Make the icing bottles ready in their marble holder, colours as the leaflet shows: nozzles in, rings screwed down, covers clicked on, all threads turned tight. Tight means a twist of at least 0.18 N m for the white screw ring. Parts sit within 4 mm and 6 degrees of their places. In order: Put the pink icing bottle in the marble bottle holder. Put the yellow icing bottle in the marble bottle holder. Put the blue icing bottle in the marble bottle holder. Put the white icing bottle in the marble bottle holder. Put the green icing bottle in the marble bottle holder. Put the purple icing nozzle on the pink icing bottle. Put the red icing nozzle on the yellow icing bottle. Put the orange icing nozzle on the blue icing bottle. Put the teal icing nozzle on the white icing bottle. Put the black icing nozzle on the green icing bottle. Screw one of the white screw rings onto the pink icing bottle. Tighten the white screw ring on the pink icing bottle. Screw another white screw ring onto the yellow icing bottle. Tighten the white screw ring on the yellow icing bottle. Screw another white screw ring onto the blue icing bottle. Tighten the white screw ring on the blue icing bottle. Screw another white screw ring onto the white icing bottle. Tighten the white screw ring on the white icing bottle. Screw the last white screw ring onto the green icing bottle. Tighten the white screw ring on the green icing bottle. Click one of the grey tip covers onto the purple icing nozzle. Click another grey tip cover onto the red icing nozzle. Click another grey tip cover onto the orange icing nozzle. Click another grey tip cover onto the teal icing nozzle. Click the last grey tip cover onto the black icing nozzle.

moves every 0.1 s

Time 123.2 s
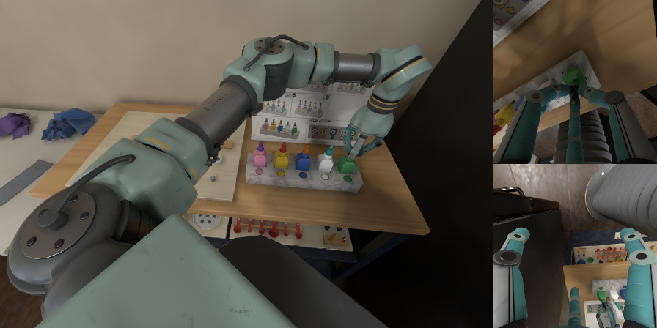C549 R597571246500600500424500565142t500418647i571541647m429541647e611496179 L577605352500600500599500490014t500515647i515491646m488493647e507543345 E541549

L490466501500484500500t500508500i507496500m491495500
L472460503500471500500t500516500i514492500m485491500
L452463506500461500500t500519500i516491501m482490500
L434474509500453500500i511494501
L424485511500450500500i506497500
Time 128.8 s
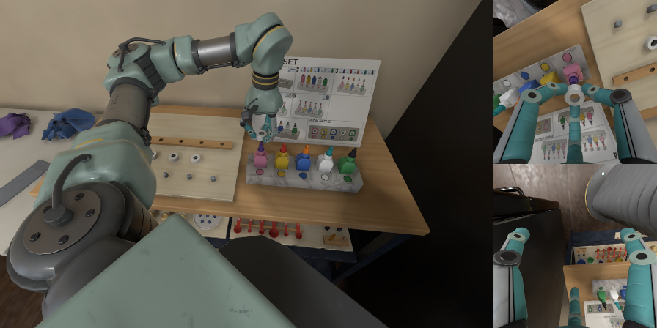C549 R597571246500600500424500565142t500418647i571541647m429541647e612496179 L509595360499600500400499497027t500521646i518490646m480488646e440549357 E541549

hold
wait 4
L500498499
hold
L501498498
hold
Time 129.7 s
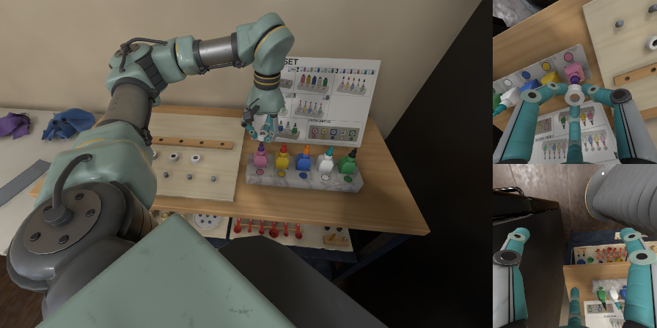C549 R597571246500600500424500565142t500418647i571541647m429541647e612496179 L510595359500600500400500497027t500521646i518490646m480488646e441549357 E541549

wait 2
L499499499
hold
L498501499
L497505499
L497511498
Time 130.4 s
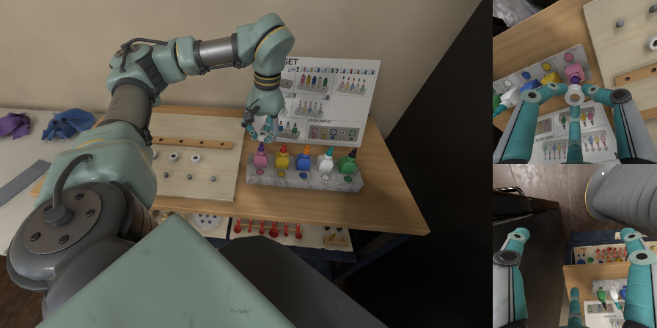C549 R597571246500600500424500565142t500418647i571541647m429541647e612496179 L510595359500600500400500497027t500521646i518490646m480488646e441549357 E541549

L497519498
L498522499
L499522499
L499518499
L499515499
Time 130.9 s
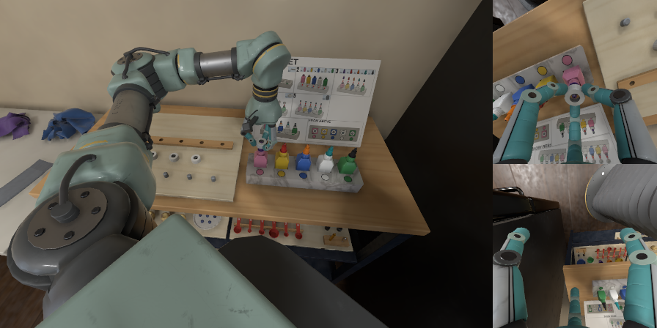C549 R597571246500600500424500565142t500418647i571541647m429541647e612496179 L509603359500600500400500497027t500521646i518490646m480488646e440553357 E541549

L499512499
L500511499
L500509499500504500500
L500506499500510500500
L499504499500521500500
